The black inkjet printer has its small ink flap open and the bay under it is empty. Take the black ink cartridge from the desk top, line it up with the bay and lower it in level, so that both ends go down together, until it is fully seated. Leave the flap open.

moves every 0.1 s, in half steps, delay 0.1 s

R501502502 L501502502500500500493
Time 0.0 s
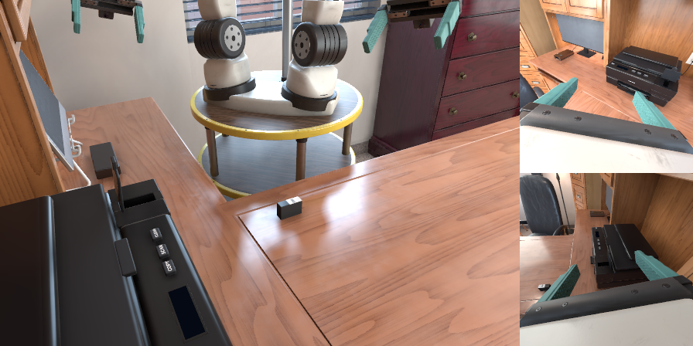C532 R422545457524543413411473463110e458475575 L559545421452541422421519558110e552474539

L492516508502502499500
L478536517503504497483
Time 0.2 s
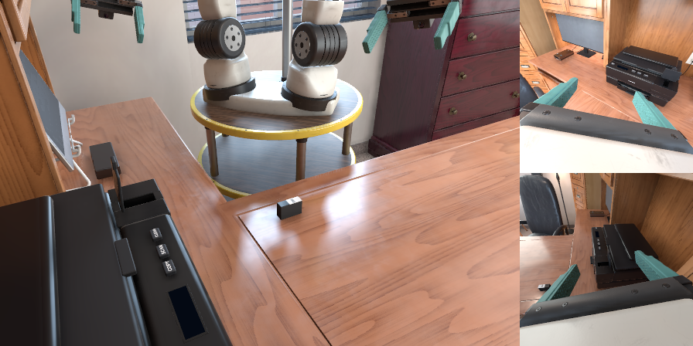C532 R422545457524543413411473463110e458475575 L559546421452541422421518558110e552474539

L465558522507508496500
L455576527511510495490
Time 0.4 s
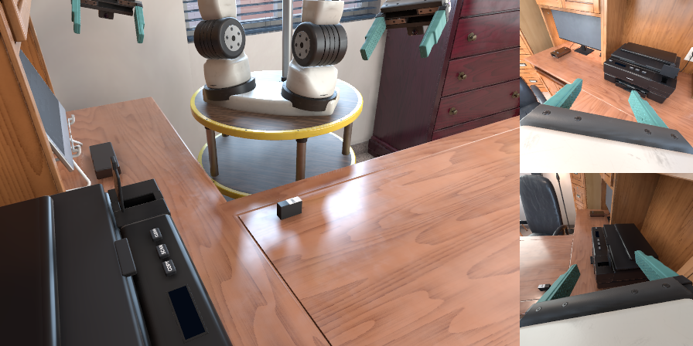C532 R422545457524543413411473463110e458475575 L555550423451543424422518560093e552474539

L452586530512512492500
L453586532512514492489
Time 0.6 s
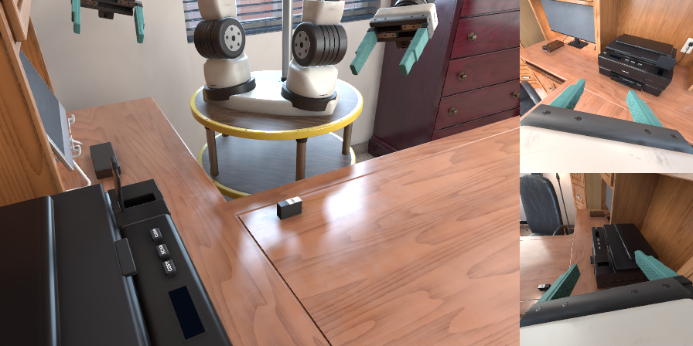C532 R422545457524544413411473463110e458475575 L550559426449548428425517564083e553475537

L455586531514514492500
L454590529516514491490
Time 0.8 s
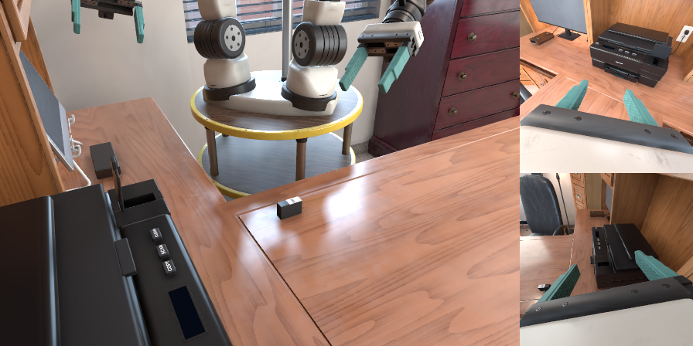C532 R422545457524544413411473463110e458475575 L545569429447553433429516569072e554475535

L454590529516516491500
L456590529514516492493
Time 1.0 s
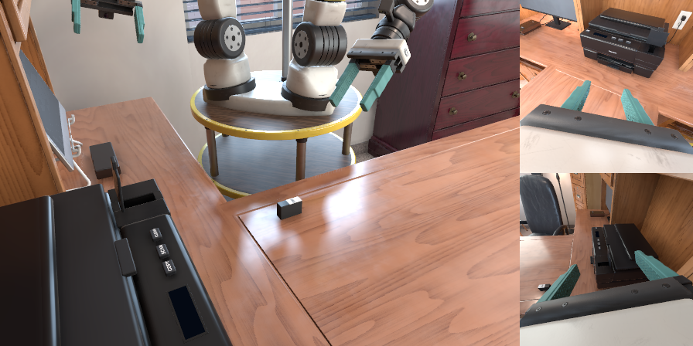C532 R422545457524543413411473463110e458475575 L540579432445558440434514574062e556475530

L456590529514516492500
L458590528516516491500
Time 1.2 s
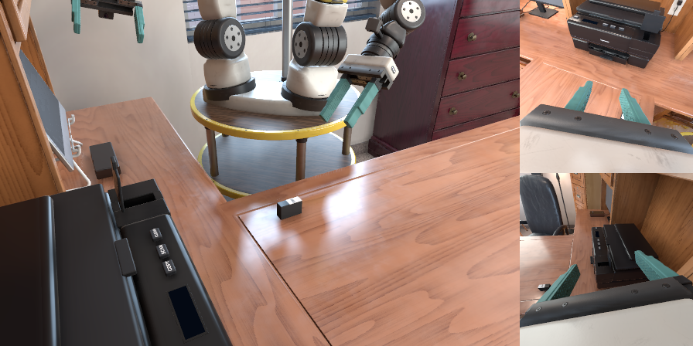C532 R422545457524543413411473463110e458475575 L535588435444563447439512578055e558476524

L462590527516514491500
L462592527514514492500
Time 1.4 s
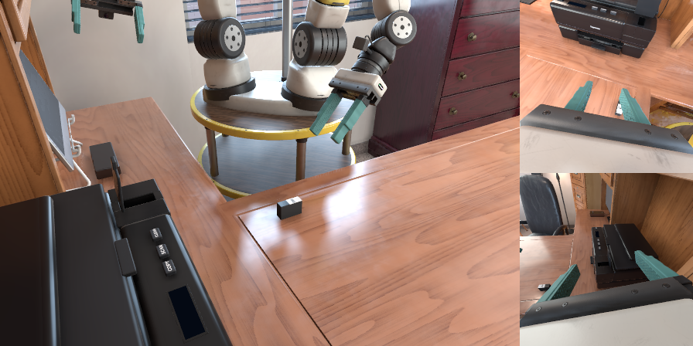C532 R422545457524543413411473463110e458475575 L530598437443568454444509582055e561478517

L464592527514514492500
L466592526512512492500
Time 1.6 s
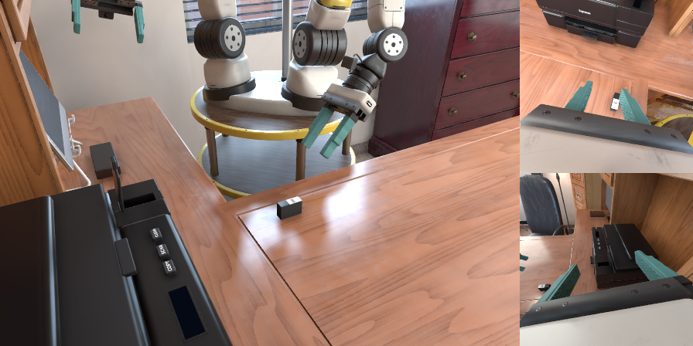C532 R422545457524543413411473463110e458475575 L526608440442572461449506586055e563481508

L472588526511512493500
L476580525511510493500e517542427
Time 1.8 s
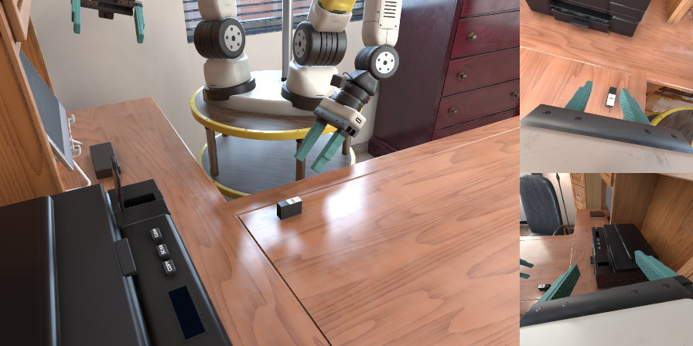C532 R422545457524543413411473463110e458475575 L523618443443575467453503588055e565485499

L484568519507506496500
L492554515503504497500
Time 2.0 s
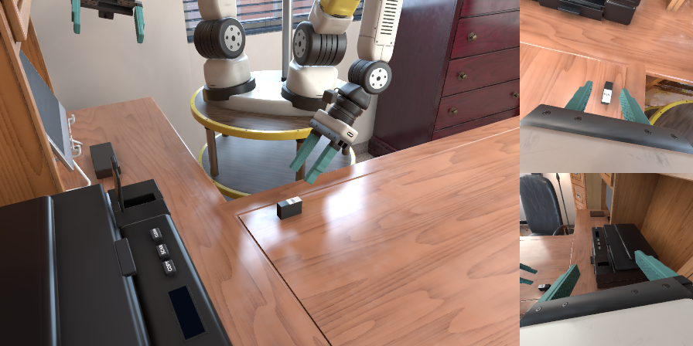C532 R422545457524543413411473463110e458475575 L520627445443577472456501590055e567489490

L495534512
L498514507
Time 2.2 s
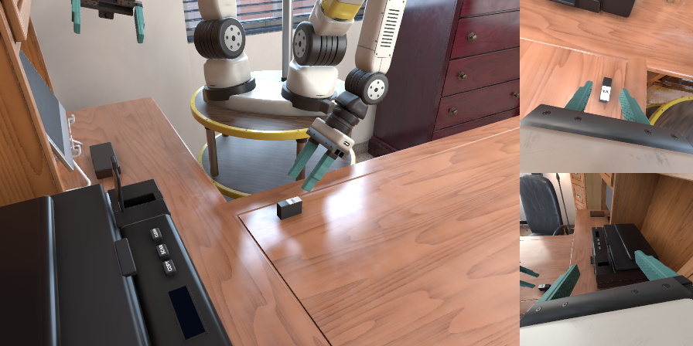C532 R422545457524543413411473463110e458475575 L519632446444578473458500591055e568494484

hold
hold
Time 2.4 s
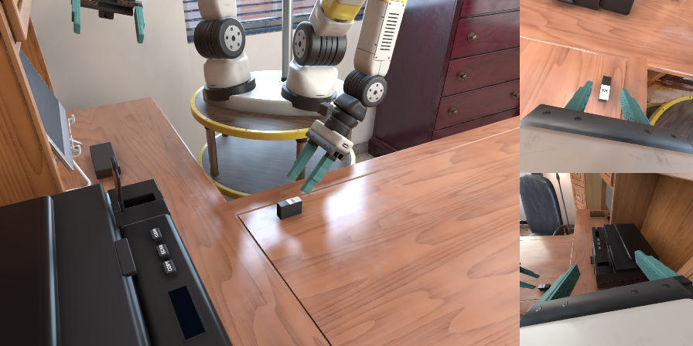C532 R422545457524544413411473463110e458475575 L519633447444578473458500591055e568495483

L486520495500498500500
L475538490
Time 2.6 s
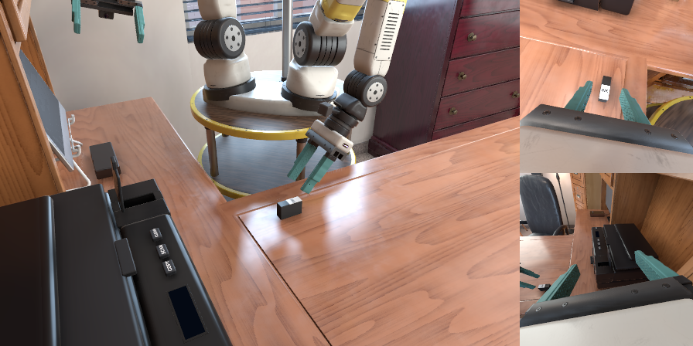C532 R422545457524543413411473463110e458475575 L519633447444578473457501590055e568495483

L474542488502498499500
L479538491
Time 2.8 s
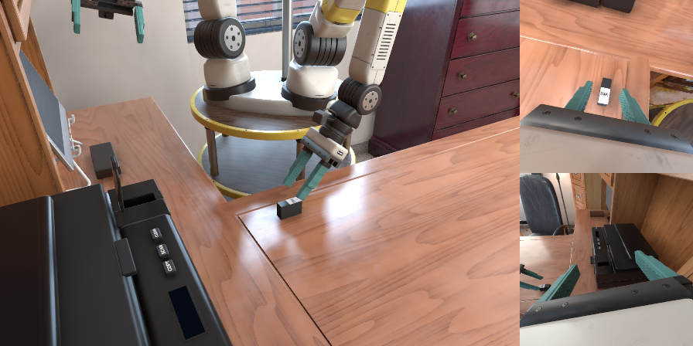C532 R422545457524544413411473463110e458475575 L516638445444578473457500590055e568498477

L484530496
L491522498
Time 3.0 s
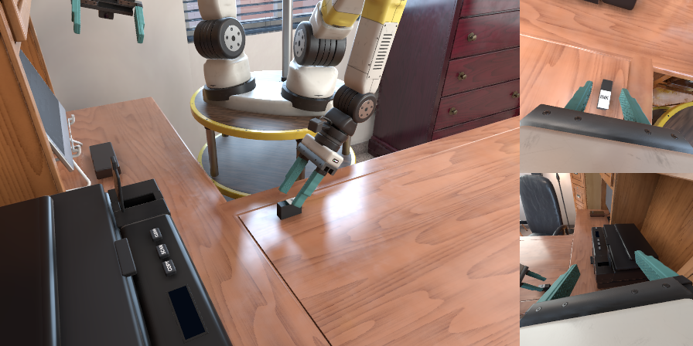C532 R422545457524544413411473463110e458475575 L514642444444579474456499590055e566502472

L496512499
hold
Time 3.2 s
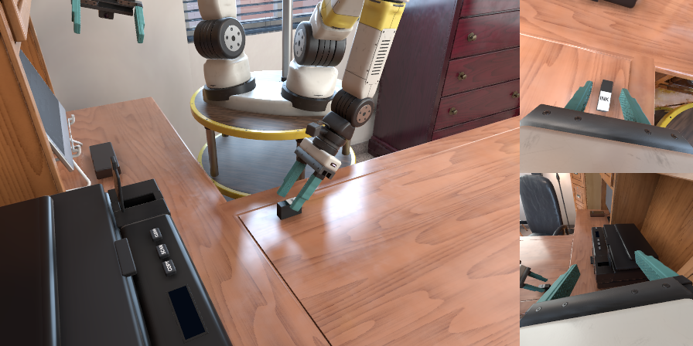C532 R422545457524543413411473463110e458475575 L513644444444579473457499590055e565504470

hold
L501500502500500500460
L501502502500500500460
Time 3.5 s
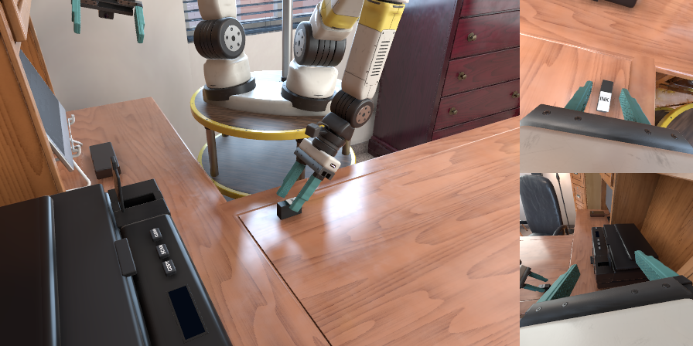C532 R422545457524544413411473463110e458475575 L513644444444579473456499590055e565504469

L501502502500500500460
hold
L501500502498500501460
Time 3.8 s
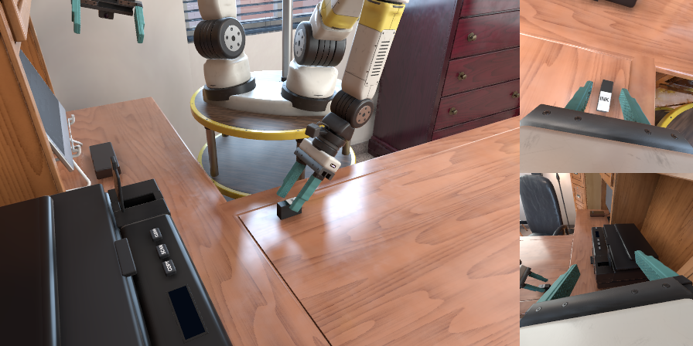C532 R422545457524544413411473463110e458475575 L513644444444579474456499590045e565505469

L501500502498500501477
hold
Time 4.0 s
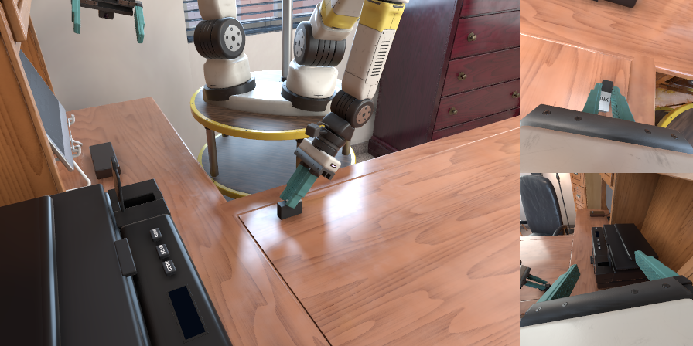C532 R422545457524544413411473463110e458475575 L513644444444578473456500590021e565505469

hold
hold
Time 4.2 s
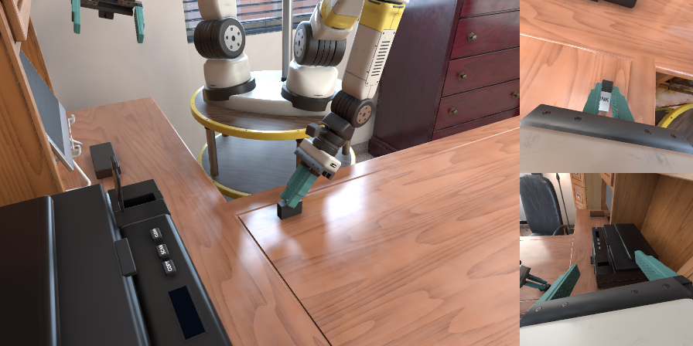C532 R422545457524544413411473462110e458475575 L513644444444578473456500590021e565505469

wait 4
L499502502
hold
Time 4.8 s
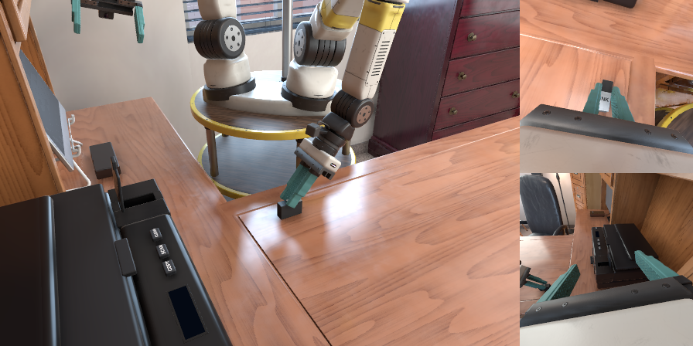C532 R422545457524544413411473462110e458475575 L513644444444578473456500590021e565505469

hold
hold
L499476502
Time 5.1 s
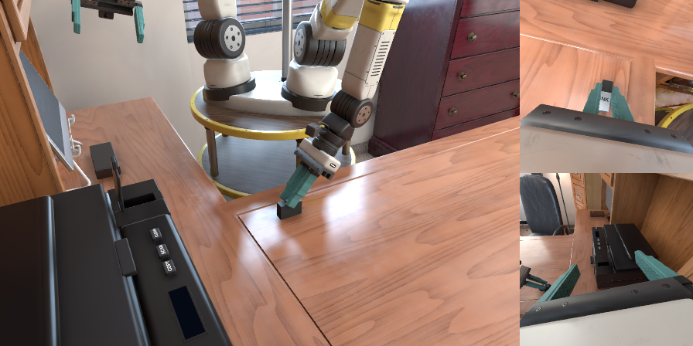C532 R422545457524544413411473462110e458475575 L513644444444578473456500590021e565505469

L494448500
L483428492
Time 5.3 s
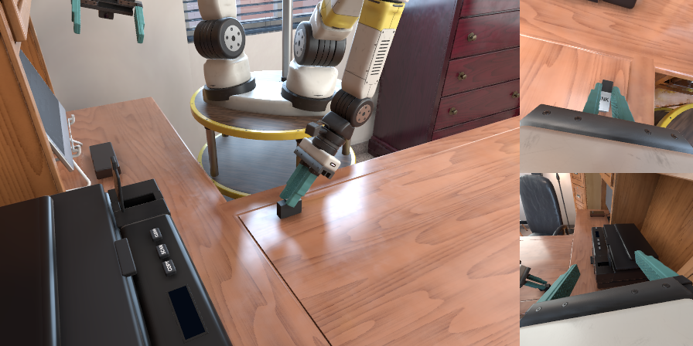C532 R422545457524544413411473462110e458475575 L512642444444578473456500590021e565503471

L471416485
L461414478
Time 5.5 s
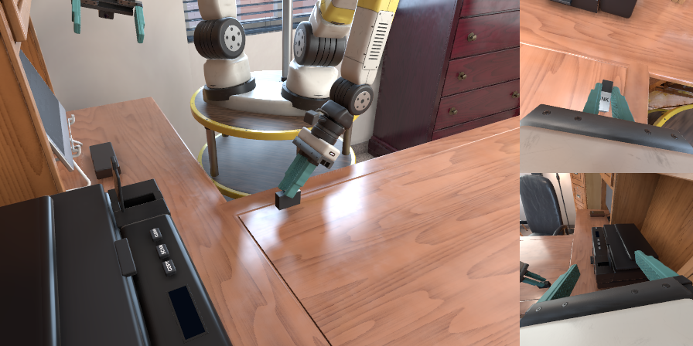C532 R422545457524544413411473462110e458475575 L511634443444578473456500590021e564496479

L453420471
L443426466501498502500
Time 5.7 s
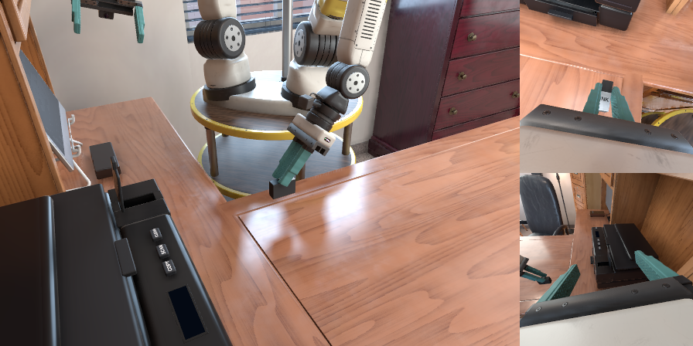C532 R422545457524544413411473462110e458475575 L507624440444579473457500590021e562490487

L439432465
L434438462
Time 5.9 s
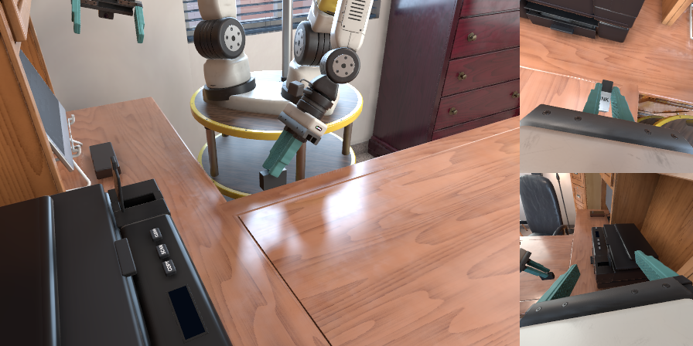C532 R422545457524544413411473463110e458475575 L501615437444578473456500590021e559486493

L429442459
L426448458
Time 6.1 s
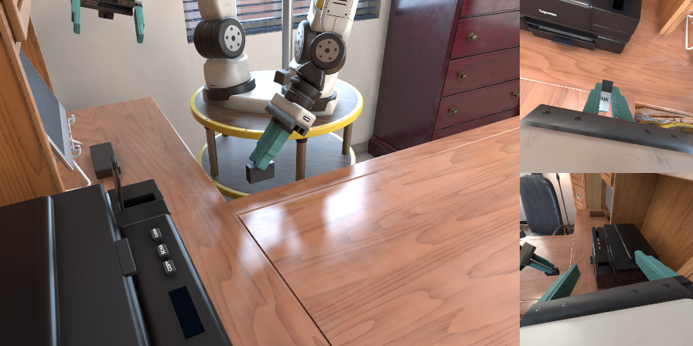C532 R422545457524544413411473463110e458475575 L493608432444578473456500590021e555484496

L424454457500498500500
L421460455
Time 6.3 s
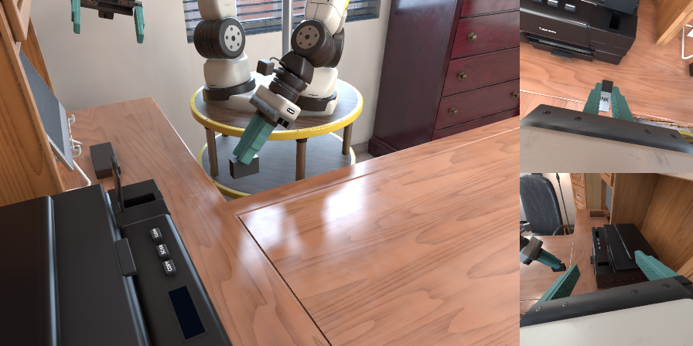C532 R422545457524544413411473463110e458475575 L485602427444578473456500590021e551483496

L421466455
L425474460
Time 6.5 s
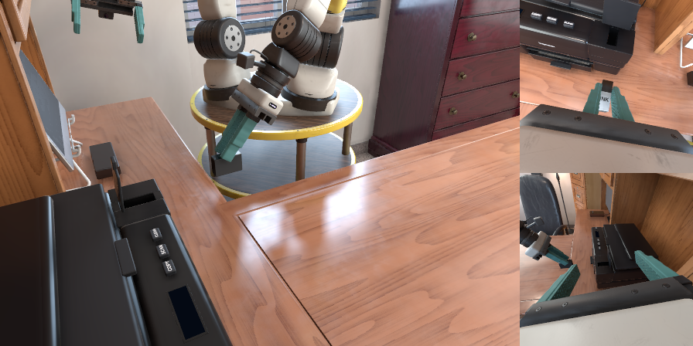C532 R422545457524544413411473463110e458475575 L476598422445579473456500590021e546483495

L430482465
L442490470
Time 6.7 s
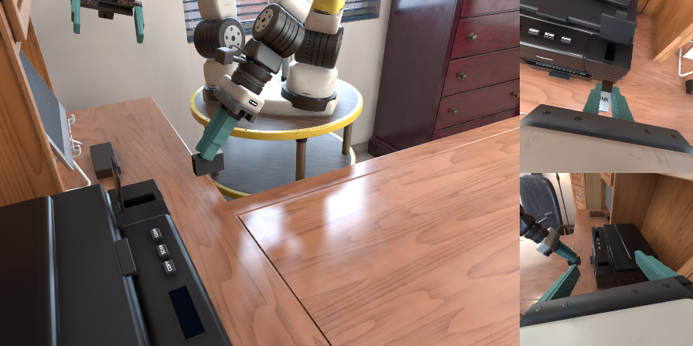C532 R422545457524544413411473463110e458475575 L468595418445579473456500590021e541484493

L459494478
L478498489
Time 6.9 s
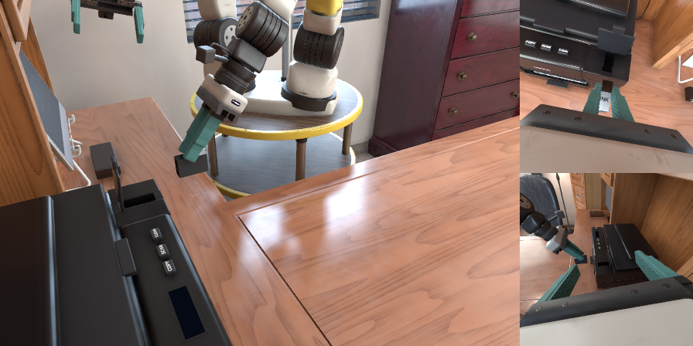C532 R422545457524543413411473463110e458475575 L461593414445579473456500590021e536485490

hold
hold
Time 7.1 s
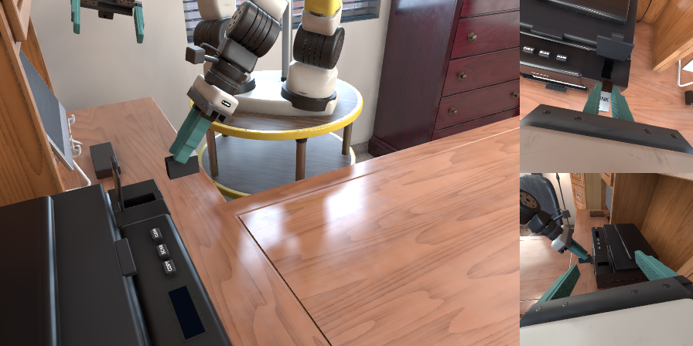C532 R422545457524543413411473463110e458475575 L458593412445579473455500590021e534486489

hold
hold
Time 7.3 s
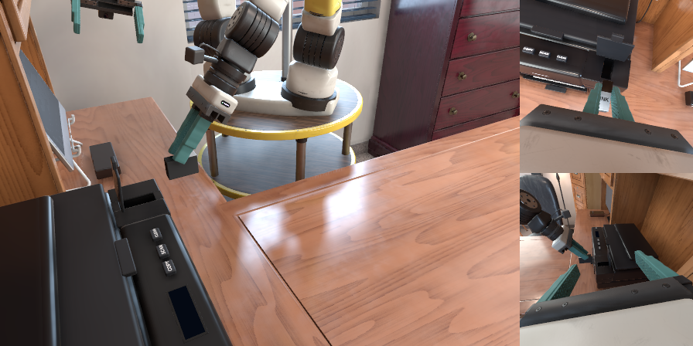C532 R422545457524543413411473463110e458475575 L458593412444578473455500589021e534486489

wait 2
L505502503
hold
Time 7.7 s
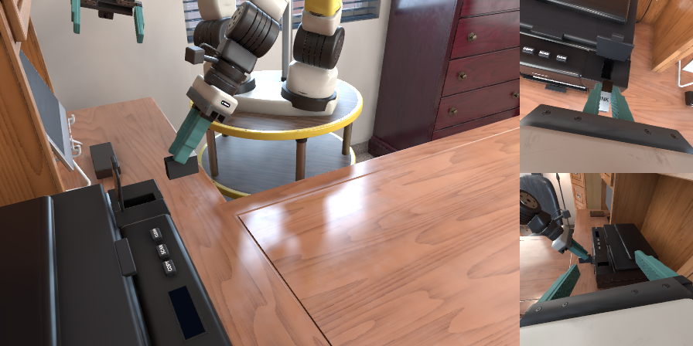C532 R422545457524543413411473463110e458475575 L458593412444578473455500589021e534486489

hold
hold
L478500489499500502500
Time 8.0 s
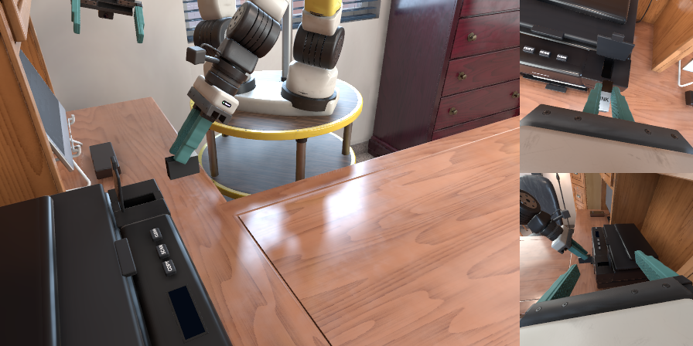C532 R422545457524543413411473462110e458475575 L458593412444578473455500589021e535486489

L454500477497500505500
L440500471496500507500
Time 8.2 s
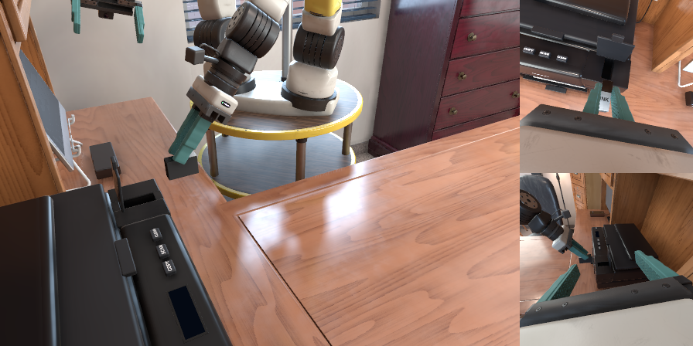C532 R422545457524543413411473463110e458475575 L456593411444578472455500589021e534487488

L440500471494500508500
L449500474496500507500
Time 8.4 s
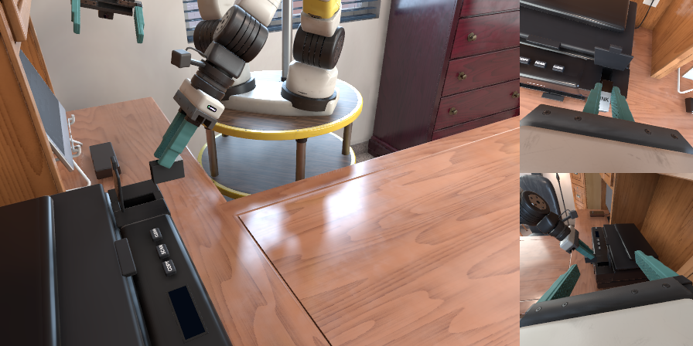C532 R422545457524543413411473463110e458475575 L450593408442576472456500590021e531489485

L460502482497500505500
L471506485
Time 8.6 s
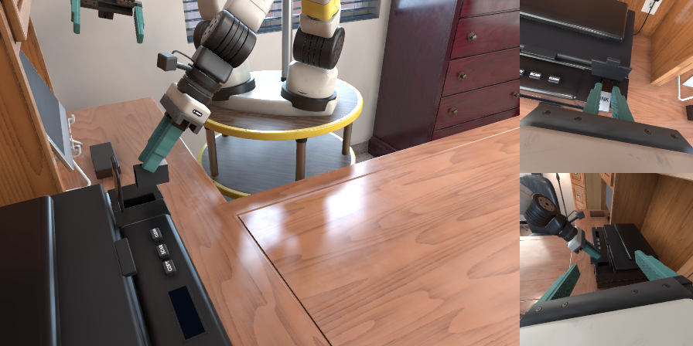C532 R422545457524543413411473463110e458475575 L444593405440575471456500590021e528491482

L478512489499500502500
L486516494
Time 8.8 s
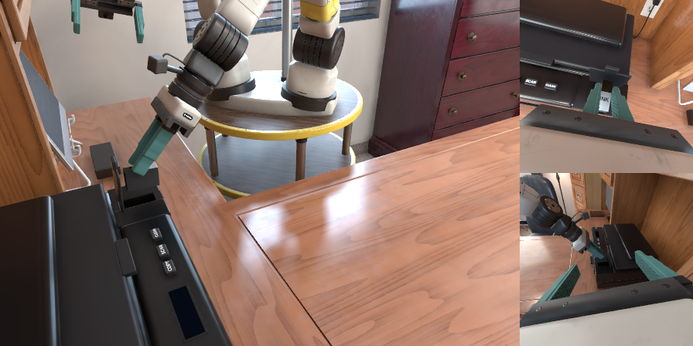C532 R422545457524543413411473463110e458475575 L440594403440574470456500590021e526493480

L493518498
L496520499
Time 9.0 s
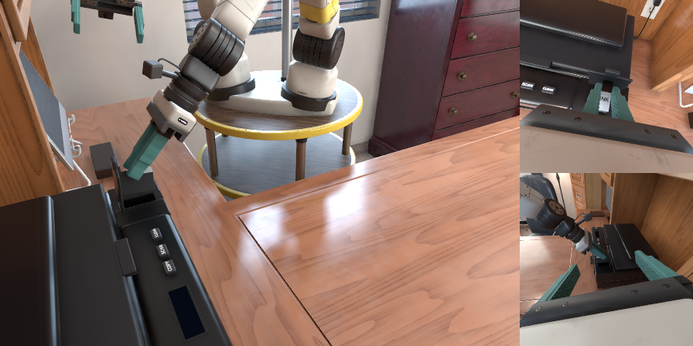C532 R422545457524543413411473463110e458475575 L438596402439573470456500590021e525494478

L498520499
L498522499
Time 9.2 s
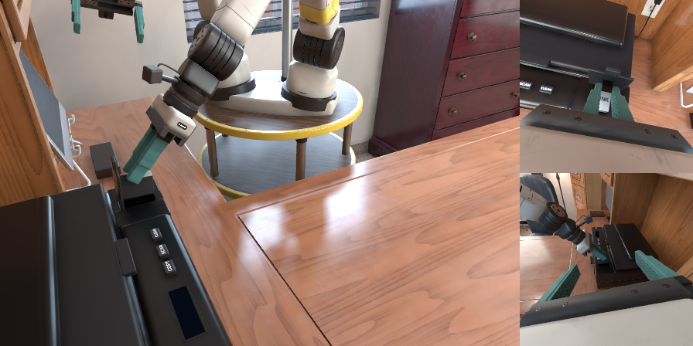C532 R422545457524543413411473463110e458475575 L438597402439573470456500590021e525496476

L496522501
L496522501
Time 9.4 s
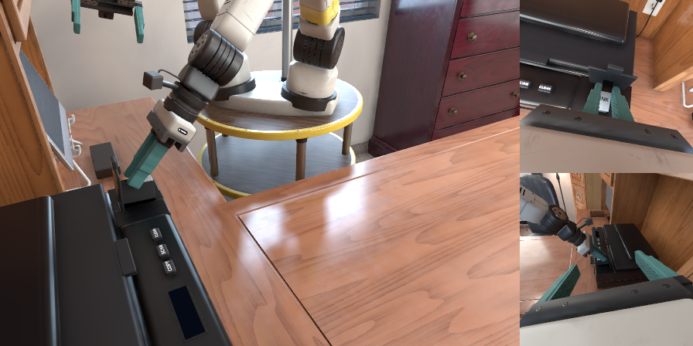C532 R422545457524543413411473463110e458475575 L438600402439573470456500590021e526497475

L496524501499500498500
L496524501503500495500
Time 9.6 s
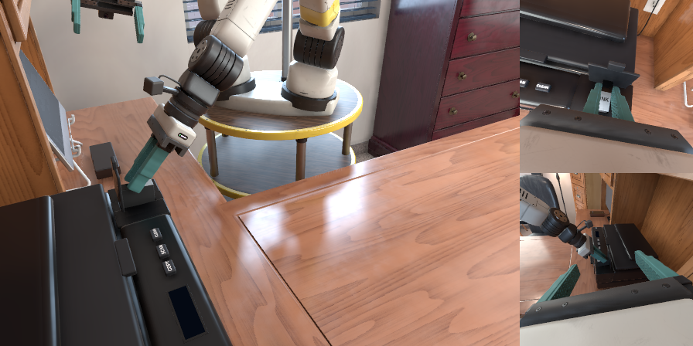C532 R422545457524543413411473463110e458475575 L438602402439573470456500590021e526498473

L496522501502500493500
R501500504 L496520501502500493500
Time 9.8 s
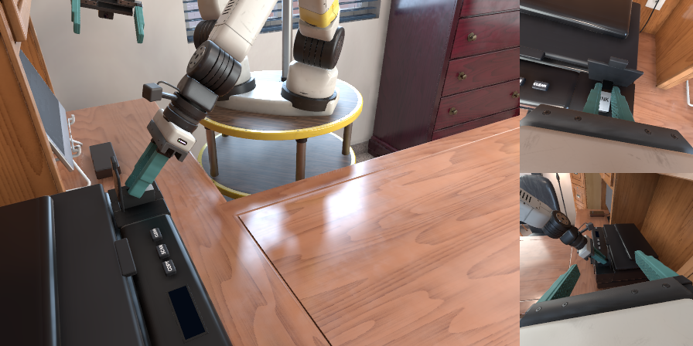C532 R422545457524544413411473463110e458475575 L437605402440575471456500590021e524499473

L496518501503498495500
L498512501
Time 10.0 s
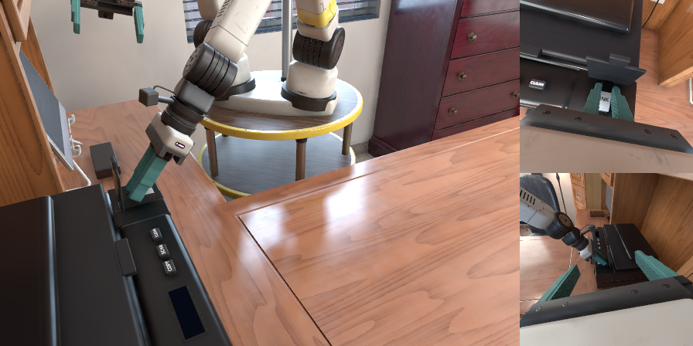C532 R422545457524543413411473463110e458475575 L437607402443577472456500590021e520499473

L498504501
hold
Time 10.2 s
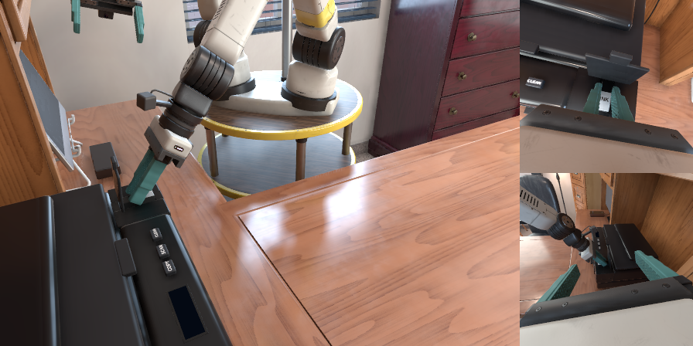C532 R422545457524543413411473463110e458475575 L437609402444578472455500590021e519500473

hold
L498500501500500500512
hold
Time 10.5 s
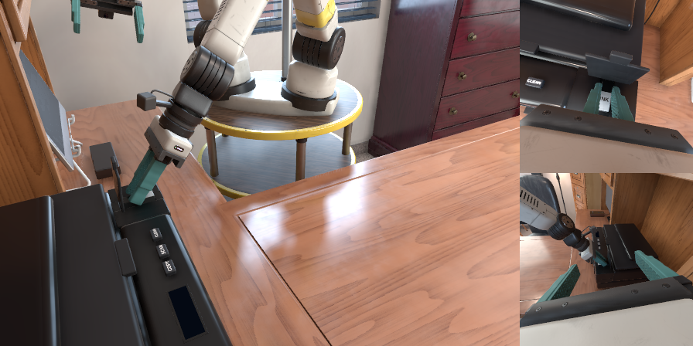C532 R422545457524543413411473463110e458475575 L437609402444578472455500589021e519500473

L498500501498500501500
hold
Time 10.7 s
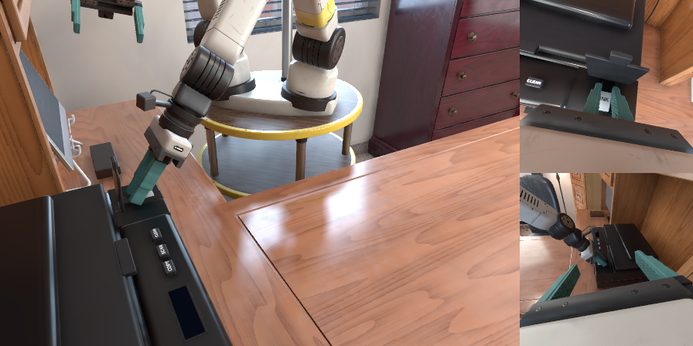C532 R422545457524543413411473463110e458475575 L437609402444578473455500590021e518500473

L504500491
L504500491
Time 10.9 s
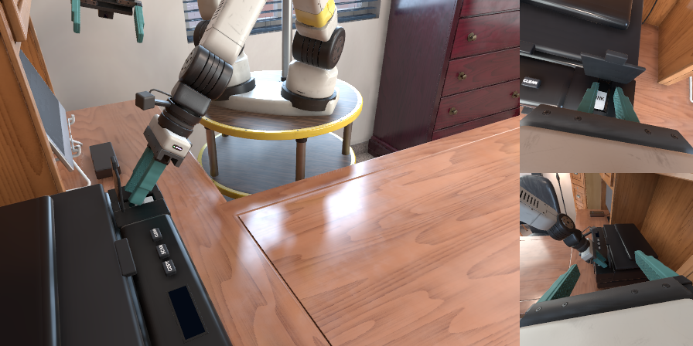C532 R422545458524543413411473463110e458475575 L436609403444578473456499590032e518500473

L509490494498500501509
L516472498
